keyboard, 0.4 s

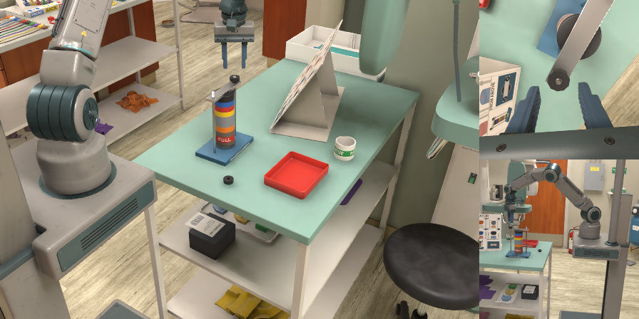R -13 556 1293, 1 100 0, -100 1 -2, 42. Base. Camera 820, 0 57 82, 100 0 0

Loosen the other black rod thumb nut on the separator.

> d1 f19 e28
